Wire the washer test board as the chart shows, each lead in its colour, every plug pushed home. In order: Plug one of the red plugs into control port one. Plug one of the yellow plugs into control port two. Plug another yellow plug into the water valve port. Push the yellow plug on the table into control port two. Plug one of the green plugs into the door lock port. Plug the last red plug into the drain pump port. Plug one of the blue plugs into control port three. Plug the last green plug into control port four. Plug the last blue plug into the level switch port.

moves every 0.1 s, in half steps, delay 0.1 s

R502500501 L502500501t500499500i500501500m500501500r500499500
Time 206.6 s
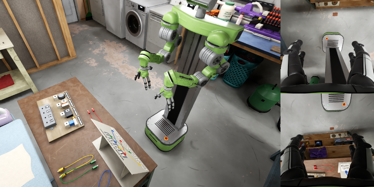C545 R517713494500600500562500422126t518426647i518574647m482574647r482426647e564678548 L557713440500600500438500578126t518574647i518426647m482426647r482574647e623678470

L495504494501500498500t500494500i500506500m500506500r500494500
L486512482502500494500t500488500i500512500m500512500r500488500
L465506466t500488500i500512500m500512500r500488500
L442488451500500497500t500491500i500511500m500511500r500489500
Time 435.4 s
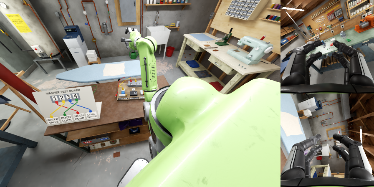C548 R487554412461511591516403518030t518477647i518523647m482523647r482477647e518604303 L305544180404510474482548586029t518523647i518477646m482477646r482523646e409601194

B508564442
B508566441
B508566441
B508566441
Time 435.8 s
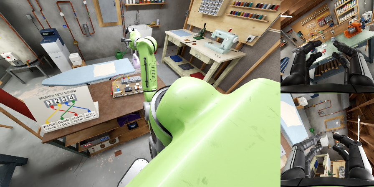C548 R485551416461511592516403518030t518477647i518523647m482523647r482477647e516601307 L302541185404510475483548586029t518523647i518477646m482477646r482523646e406598198

B509567441
B509567440
B508565441
B508565442
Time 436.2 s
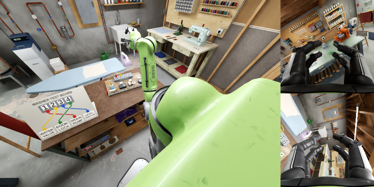C548 R487551417460511591516403518030t518477647i518523647m482523647r482477647e519601309 L306541184404510474482548586029t518523647i518477646m482477646r482523646e410598199

B508564442
B508563443
B507561446
B507559448
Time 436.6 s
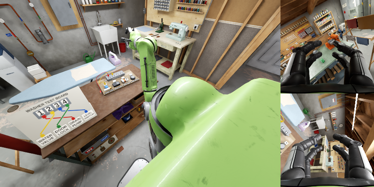C548 R486554418461511592516403518030t518477647i518523647m482523647r482477647e516604309 L302544187404510475483548586029t518523647i518477646m482477646r482523646e406601201

B506556450
B506554452
B506551454
B505547457
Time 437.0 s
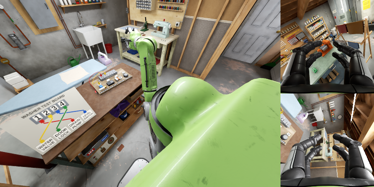C549 R485555416462511592516403518030t518477647i518523647m482523647r482477647e516605310 L301545185404510475483548586029t518523647i518477646m482477646r482523646e407602199

B504544460
B504541464
B504538467
B503533470
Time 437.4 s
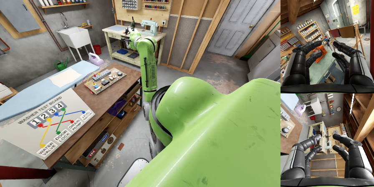C548 R484553418459511591516403518030t518477647i518523647m482523647r482477647e518603310 L307543182404510473481548586029t518523647i518477646m482477646r482523646e410600199

B503528474
B502524478
R506502504 B502520482
B501516486
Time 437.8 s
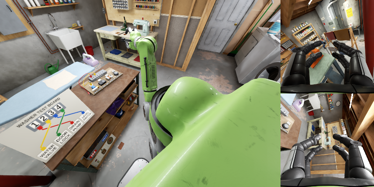C548 R483552420460511591516403518030t518477647i518523647m482523647r482477647e516603313 L303543186404510473481548586029t518523647i518477646m482477646r482523646e408600202

B501511491
B500506495
B500503498
B500503497
